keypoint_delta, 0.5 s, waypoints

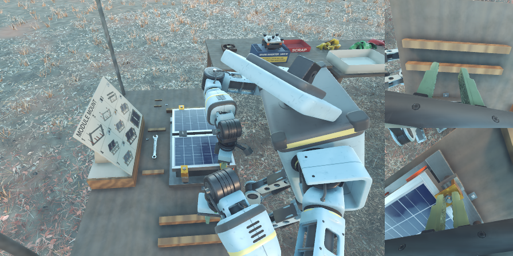R 132 714 529, 1 100 0, -26 0 -97, 12. L 68 654 271, -1 100 0, -100 -1 9, 34. Base. Camera 1643, 0 69 73, 100 0 0

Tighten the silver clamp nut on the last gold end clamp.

R499501500511500473489500527 L500500500499501500499501500 B500500500
